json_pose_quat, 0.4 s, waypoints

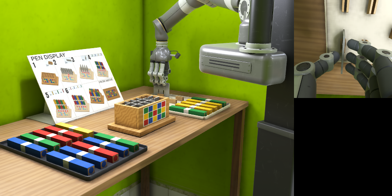R 790 -151 89, 0 0 -100, -37 93 0, 13, tips 0 -19 176, 30 17 178, 0 17 178, -30 17 178. Base. Camera -644 863 433, 82 -53 -24, -54 -84 0
{"arm": {"position": [0.790, -0.151, 0.089], "rotation": [0.002, -0.188, 0.982, 0.002], "gripper": 0.013, "thumb": [0.000, -0.019, 0.176], "index": [0.030, 0.017, 0.178], "middle": [0.000, 0.017, 0.178], "ring": [-0.030, 0.017, 0.178]}, "base": [0.000, 0.000, 0.000]}

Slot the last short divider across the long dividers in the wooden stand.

{"arm": {"position": [0.790, -0.151, 0.088], "rotation": [0.003, -0.188, 0.982, 0.001], "gripper": 0.004, "thumb": [0.000, -0.014, 0.176], "index": [0.030, 0.012, 0.178], "middle": [0.000, 0.013, 0.178], "ring": [-0.030, 0.011, 0.178]}}
